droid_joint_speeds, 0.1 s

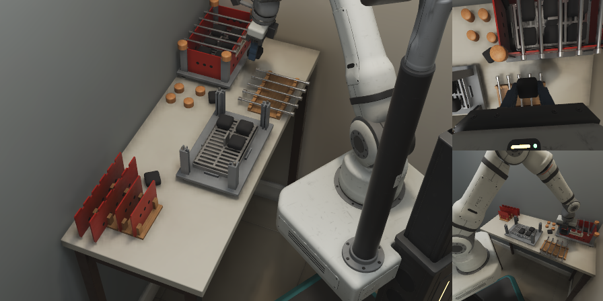R joints 11 36 102 9 36 -51, 621 -85 125, 13 7 -99, 54 -84 1, 39. Torso joints 545. Base. Camera -520 819 1271, 56 -39 -73, -57 -82 0

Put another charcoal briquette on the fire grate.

[-0.32, -0.35, 0.49, -0.02, -0.17, 0.32, 0.66, 0.000, 0.000, 0.000, 0.00]
